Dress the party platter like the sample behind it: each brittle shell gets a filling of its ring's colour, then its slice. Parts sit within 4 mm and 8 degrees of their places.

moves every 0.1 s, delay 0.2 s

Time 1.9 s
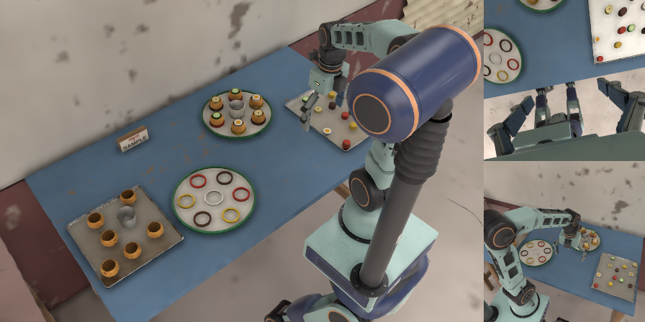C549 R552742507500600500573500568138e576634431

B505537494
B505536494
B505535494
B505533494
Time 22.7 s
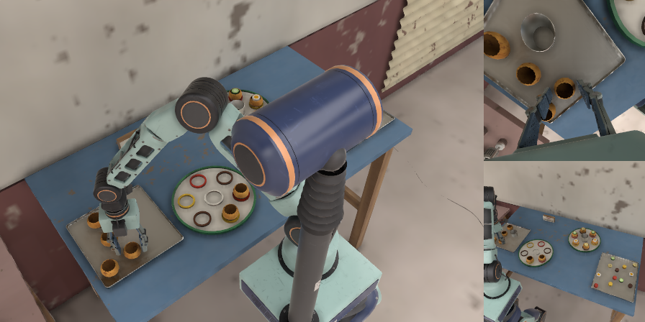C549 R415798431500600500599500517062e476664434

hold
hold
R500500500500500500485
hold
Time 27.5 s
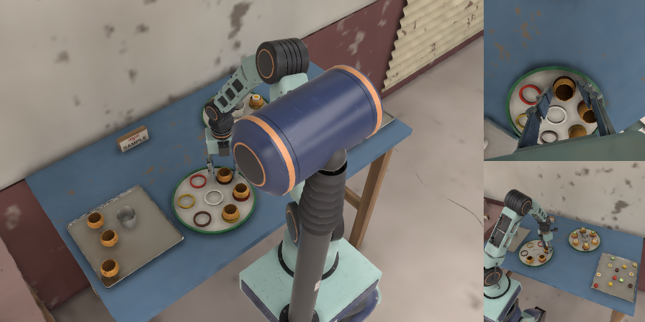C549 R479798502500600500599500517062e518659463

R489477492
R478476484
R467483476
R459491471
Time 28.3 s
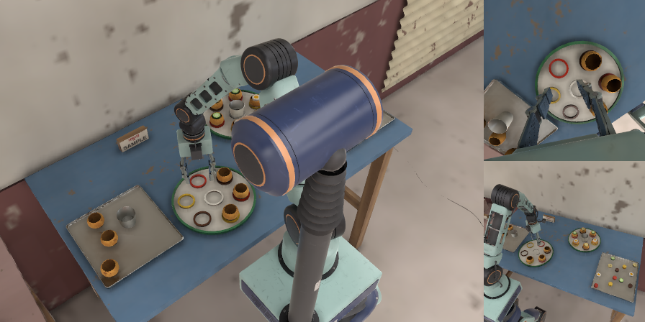C549 R458786487500600500598500518062e510653453

R455501467
R455500469500499500500
R456500469
R455500468
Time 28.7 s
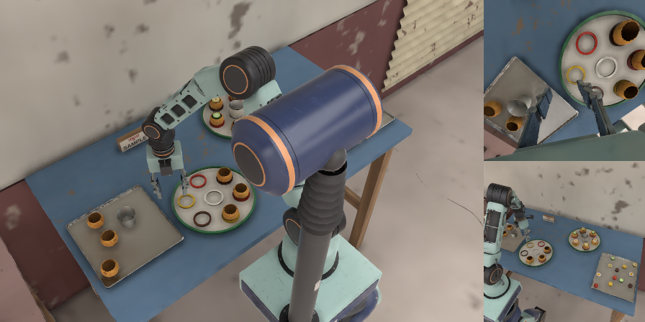C549 R439786473501600500598499518062e499655449

R456500469500499501500
R455500469e475514492
R455501468
R456501469
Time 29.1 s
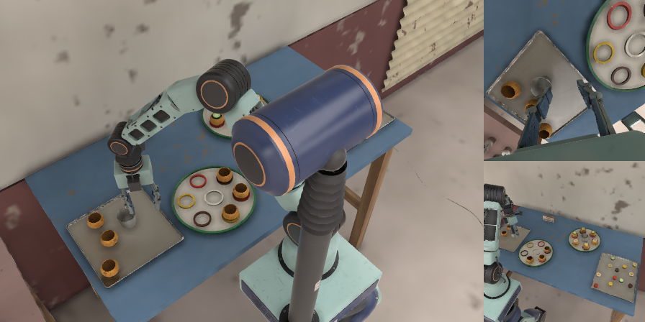C549 R419786459501600500598499520062e487660444

R459502471499499501500
R466504475
R477507484
R488509492
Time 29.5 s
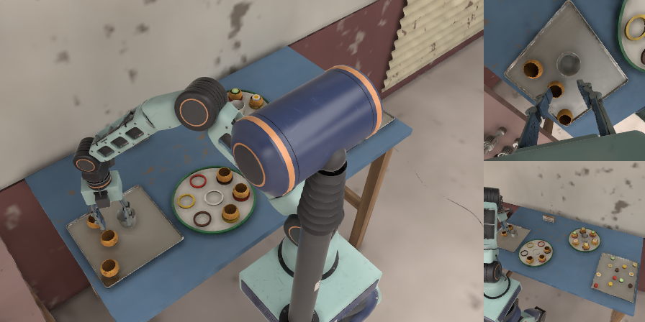C549 R401787445501600500598499520062e475668440

R496506498
R499502499
hold
hold
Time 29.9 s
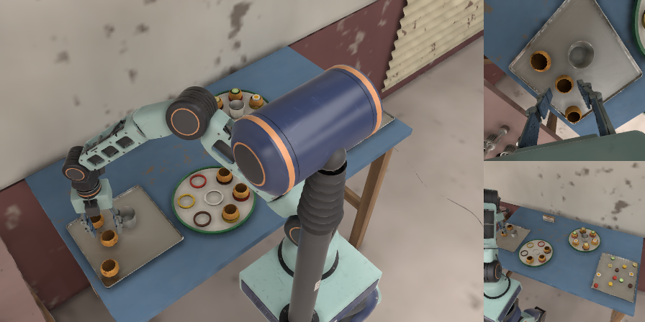C549 R396790442500600499598500520062e470673437

R500510501
R500520501
R500521500
R500515500
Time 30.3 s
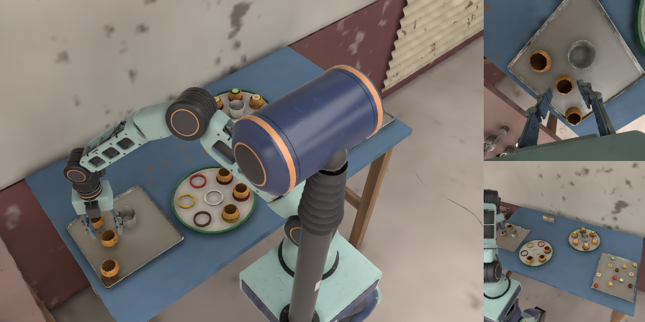C549 R396793442500600499598500520062e470673438

R501510500
R500506500
R500503500
hold
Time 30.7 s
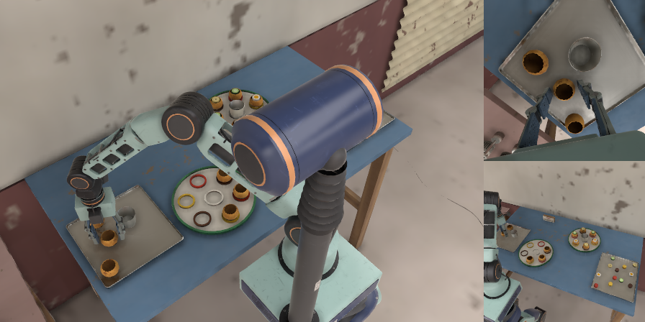C549 R396799442500600499598500520062e467677438

R500500500501500500485
hold
hold
hold
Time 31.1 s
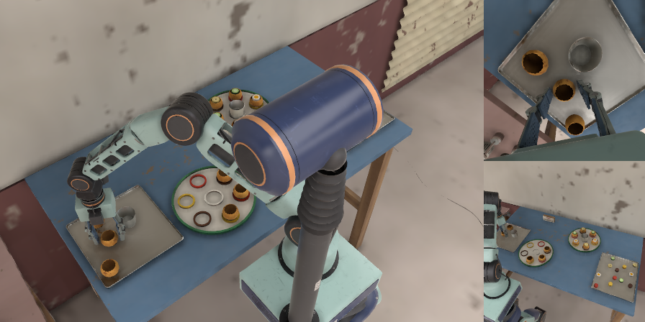C549 R396799442500600500598500520058e467677438

R500499500
R500491500
R501482501
R505472504
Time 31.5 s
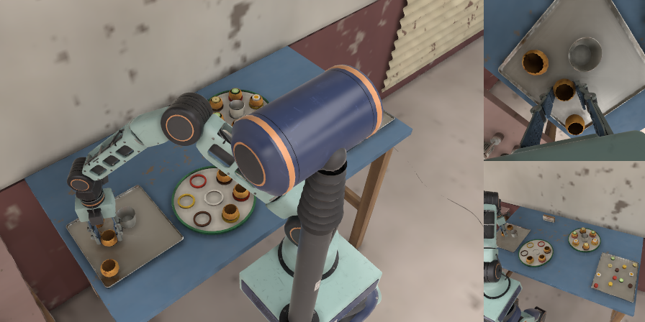C549 R396799442500600500598500520048e467677438

R511467509e519480506
R523472521e525479512
R534482532e528479514
R540492536
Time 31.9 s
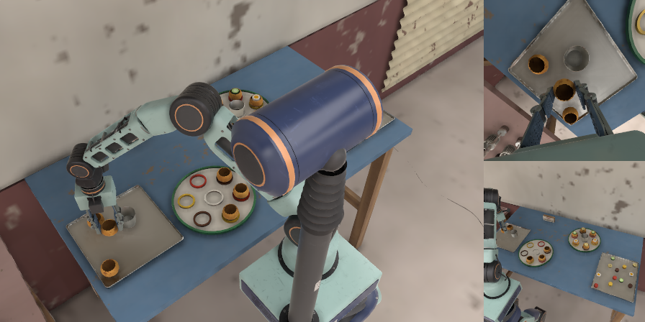C549 R399787445500600500598500520048e472670438

R540498536
R542501538
R541501538
R541500537
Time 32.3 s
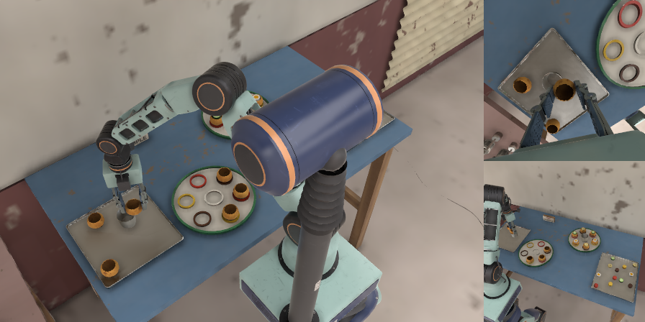C549 R416783461499600500598501520048e485662444

R540500536
R541500537
R541500538500500499500
R541502536e524499515
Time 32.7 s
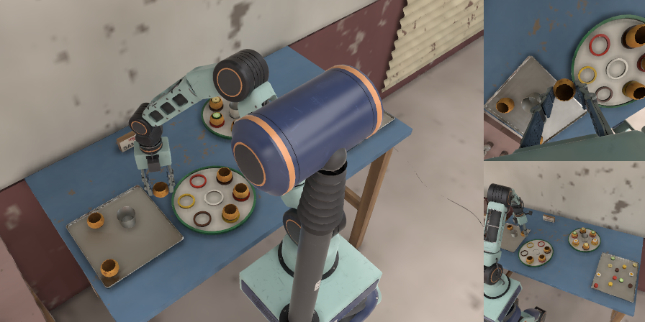C549 R434784478499600500598501520048e496658450

R540505536
R535512532
R526518524
R515520514
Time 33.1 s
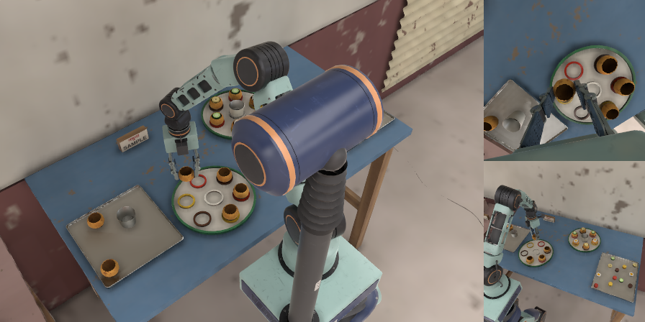C549 R452785494500600500598500520048e506657456

R506517506
R501509501500500500500
R500502500
R500500500
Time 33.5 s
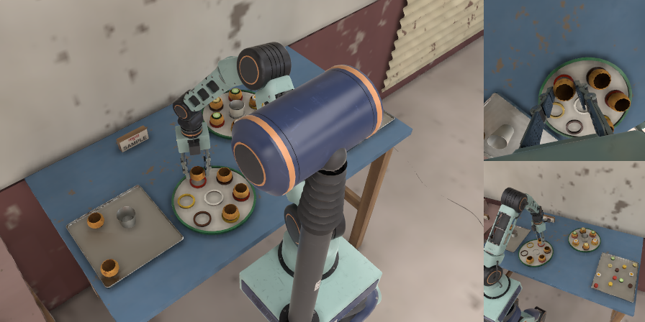C549 R458793499500600500598500521048e508661462

hold
hold
R500505500
R500509500
R499510500
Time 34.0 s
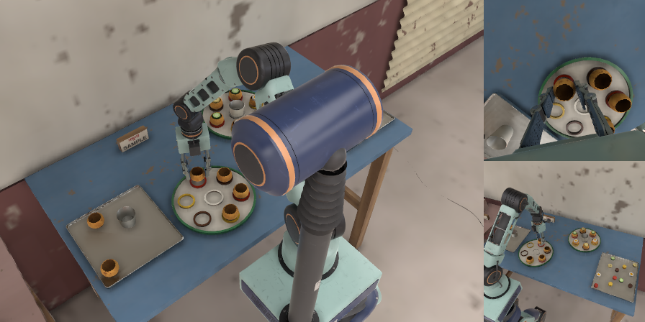C549 R458793499500600500598500521048e508661462

R500508500
R500505500
R500503500
hold
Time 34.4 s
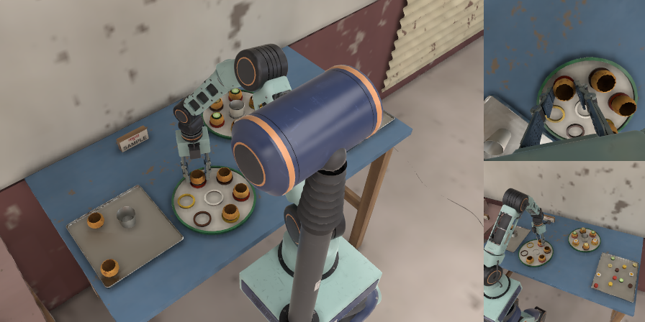C549 R457797499500600500598500521048e506663463

R500500500500500500514
hold
hold
hold
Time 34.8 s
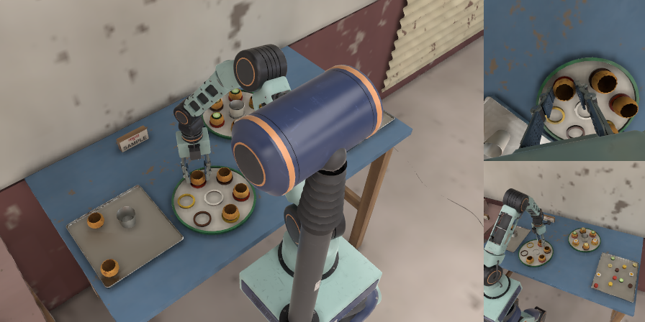C549 R457798499500600500598500521048e506663464

R500499500
R500493500
R501486498
R506479493
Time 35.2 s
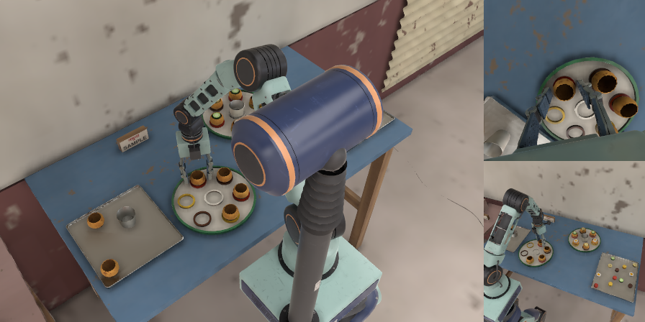C549 R457798499500600500598500521062e506663464

R512476486
R520481476500502500500
R526489469500505500500
R529496465500506500500
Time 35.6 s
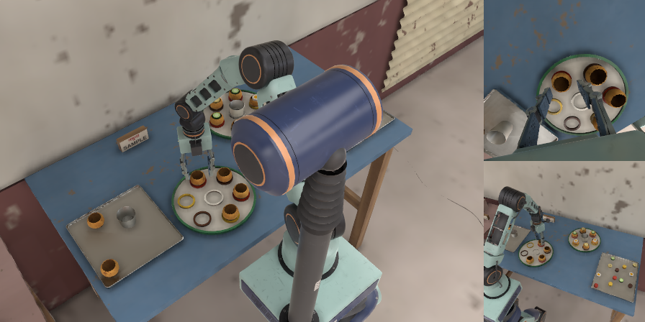C549 R460789496500600500598500521062e510657458

R529499465499506499500
R529500465499506499500
R529501465499506499500
R526501469500506500500e512489482
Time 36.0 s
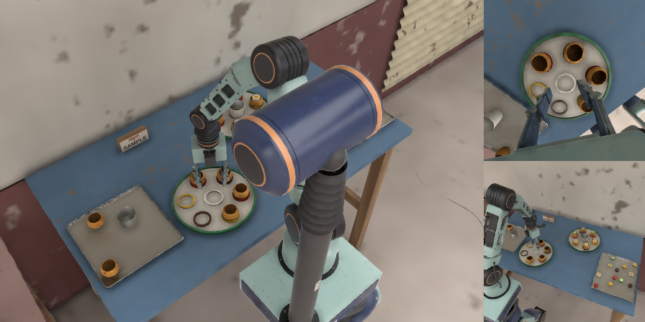C549 R472786481500600500599500513062e516648447

R522502474500506500500
R515505482499505499500
R507507491499503499500
R502506497
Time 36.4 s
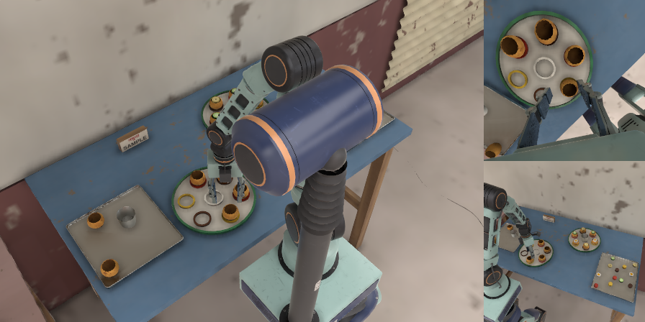C549 R484787468499600501600501503062e521642438

R501502499499501500500
hold
R500500500500500500500
hold
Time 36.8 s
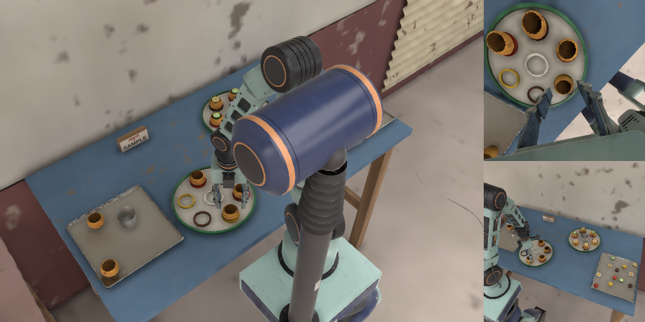C549 R486789465500600500600500500062e520642439

hold
hold
R499499500
R496496498
R490493495
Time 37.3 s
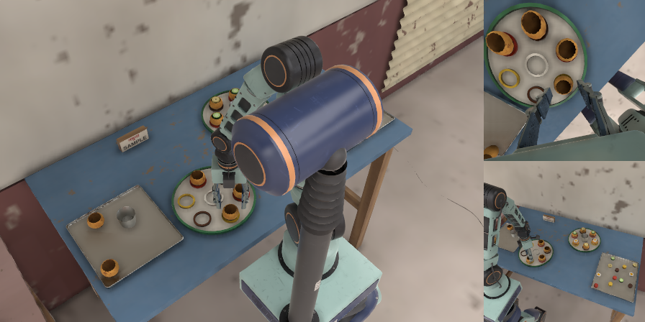C549 R486789465500600500600500500062e520642439

R479494489
R469496483500499500500
R462499479
R458500477
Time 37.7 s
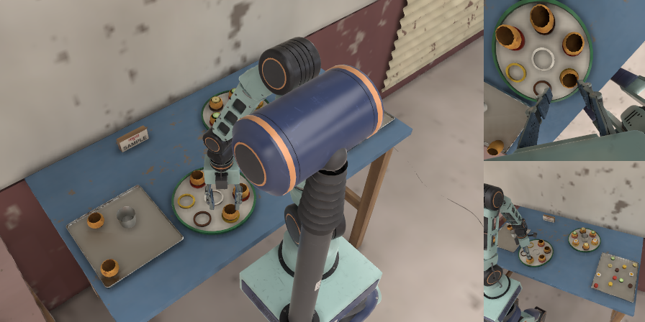C549 R479786462500600500600500500062e519642436

R457500476
R456500475
R456500476
R456500476500499501500
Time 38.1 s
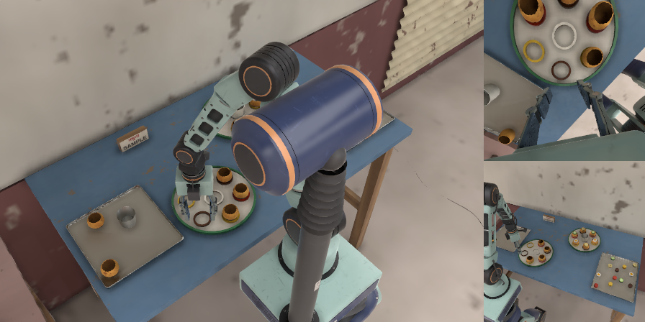C549 R461786452501600500600499501062e510644434

R457500476e478510499
R457500475
R457500476
R457500476
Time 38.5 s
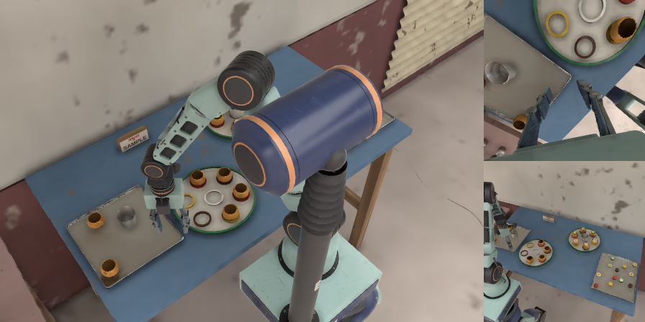C549 R442786440501600500600499502062e499648433

R457500477
R457500477499499501500
R456500476
R457501476
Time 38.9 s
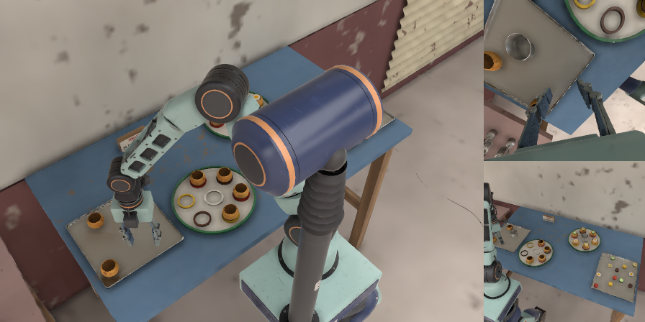C549 R423786430501600500600499502062e487653430

R461503478
R467505482500499500500
R478508488
R489510494
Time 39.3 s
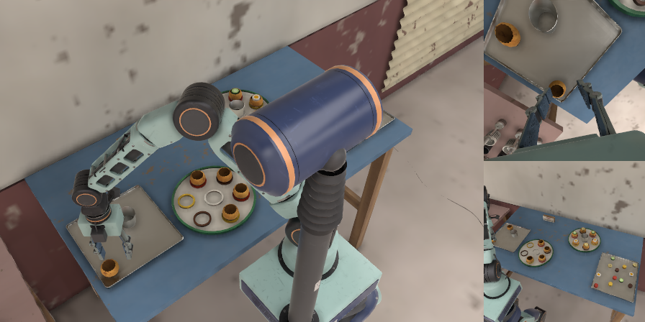C549 R406787420501600499600499503062e476662427

R497506498
R500502500
R500500501500500501500e502499504
hold
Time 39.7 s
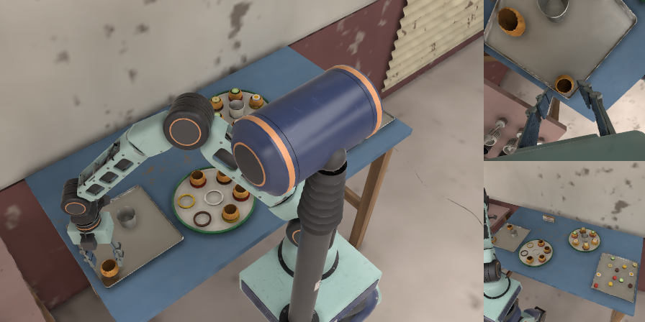C549 R401790417501600499600499503062e470667425

R500500500
R500502499
R500510499
R501518500
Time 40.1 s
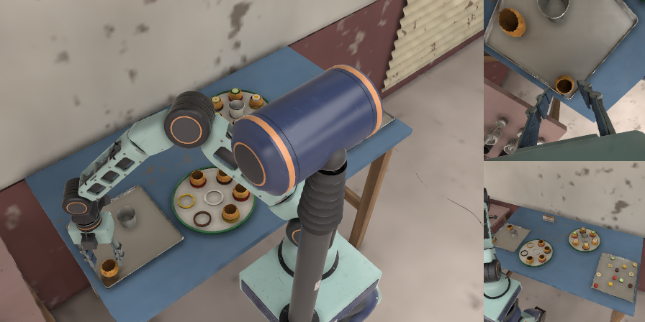C549 R401790417500600500600500503062e471666426

R501519500
R500515500
R500509501
R500506501
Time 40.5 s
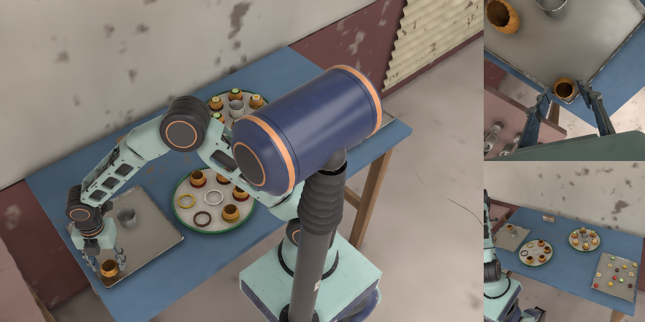C549 R401797417500600499600500503062e468669426

hold
hold
R500500500500500500485
hold
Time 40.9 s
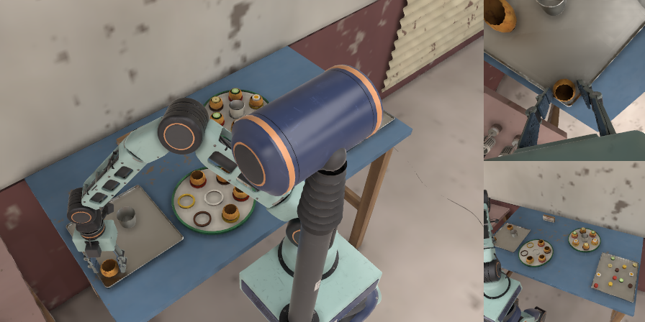C549 R401799417500600499600500503062e467671426

hold
hold
R500498500
R501492500
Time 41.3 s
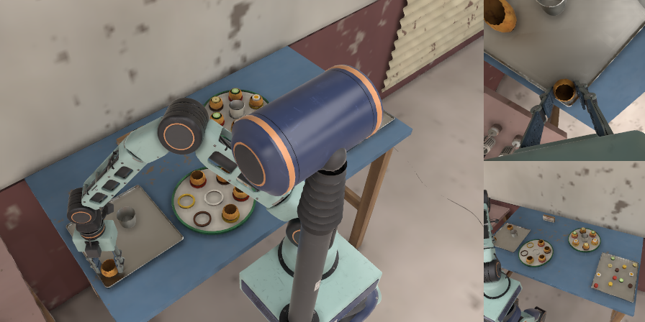C549 R401799417500600499600500503048e467671426

R502484501
R505475507
R511469514
R519472524500500500500
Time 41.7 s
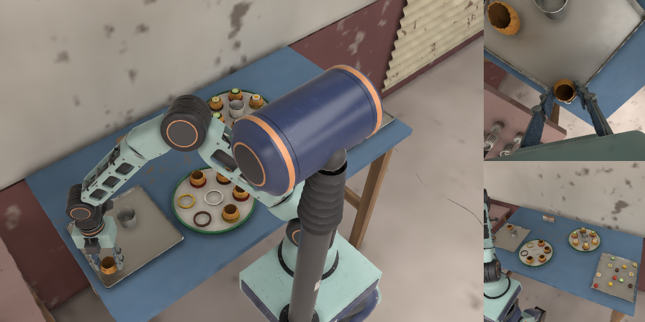C549 R402795418500600500600500503048e469669426

R527479532
R530490537e526485517
R531497539e523489519
R532500540e522491517
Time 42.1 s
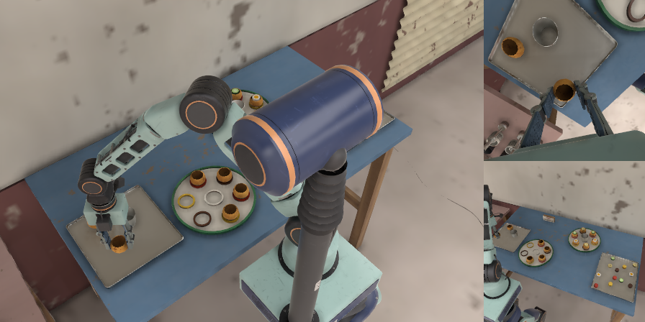C549 R411784429500600500600500503048e479659429

R533500540e521492515
R532500540e521493515
R532500540
R532500540
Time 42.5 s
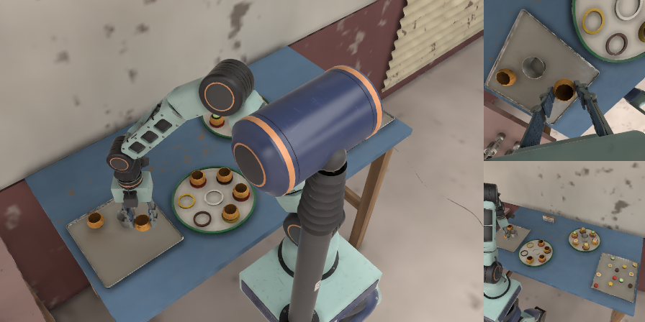C549 R425784447500600499600500503048e489655437

R532501540
R531502540
R531506538
R527513533
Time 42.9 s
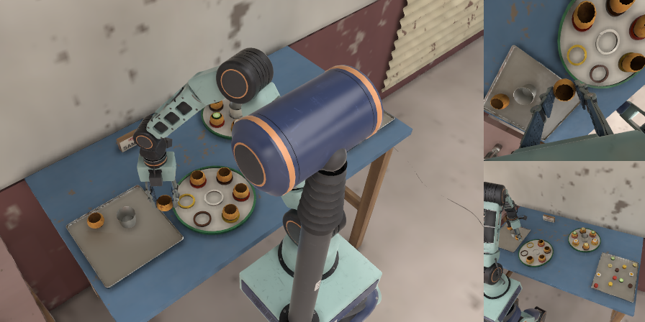C549 R439784465500600499600500503048e498653443

R520519526
R512519515
R504515505
R501509500
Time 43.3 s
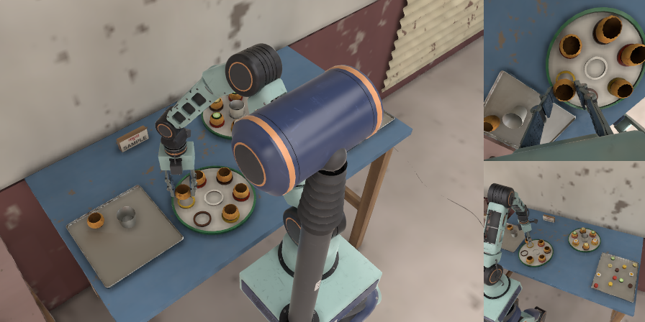C549 R449790478500600499600500503048e502655450

hold
hold
hold
R500500500
R500505500
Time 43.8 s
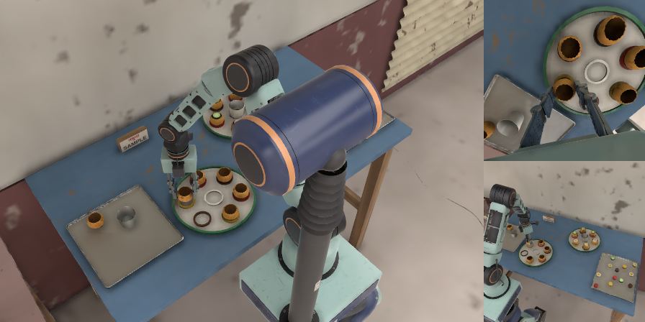C549 R450793478500600500600500503048e501657452

R500509500
R500510500
R500508500
R500505500
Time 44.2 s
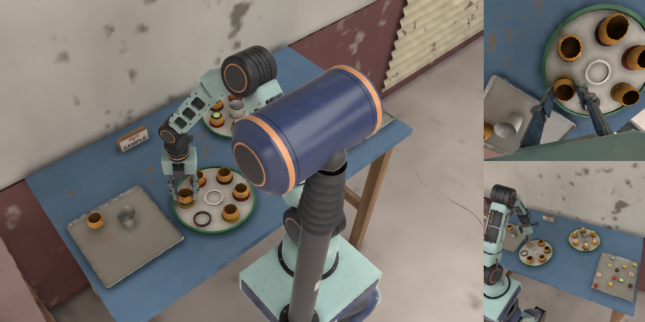C549 R450796478500600500600500503048e500658453

R500502500
R500501500
R500500500500500500514
R500500500
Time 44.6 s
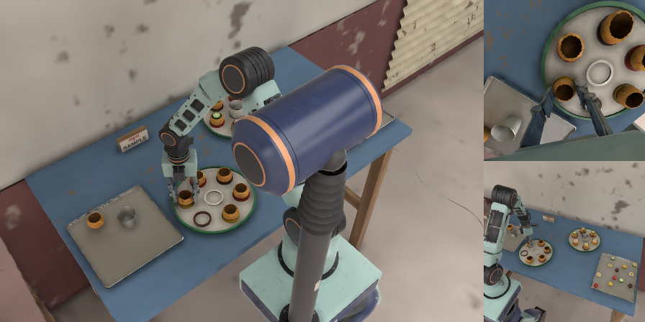C549 R450798478500600500600500503048e499659454

hold
hold
R500499500
R500492500
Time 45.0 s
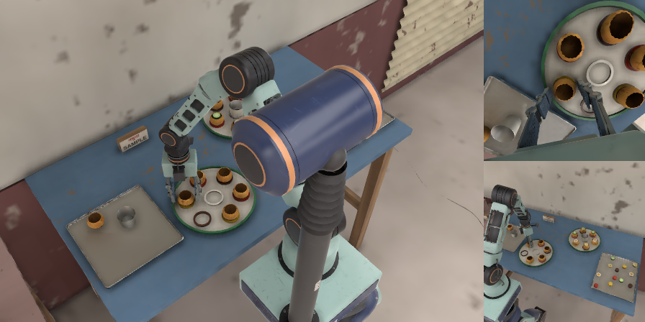C549 R450798478500600500600500503062e499659454

R499485499e508493496
R490478497e506492494
R479476494
R466482490500502500500
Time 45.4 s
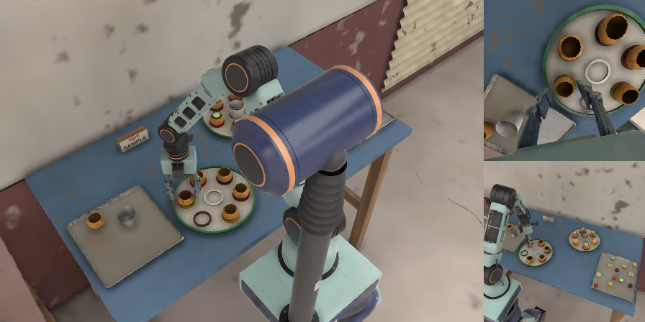C549 R449793478500600500600500503062e501657453

R457490487500503500500
R452497486500504500500
R452499486500504500500
R452500486500503500500
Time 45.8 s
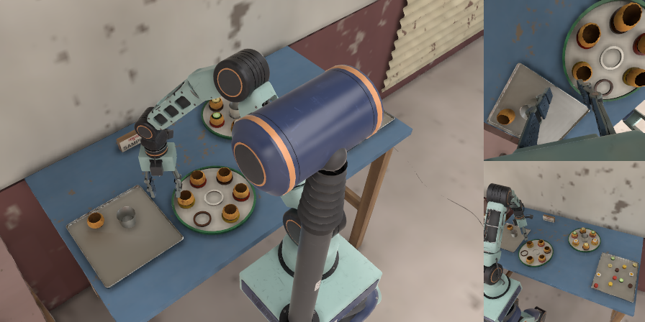C549 R433786473500600500600500500062e496657449

R452500486500503501500
R452501486500504501500
R452500486500504501500e473524495
R452500486500504501500e473526495
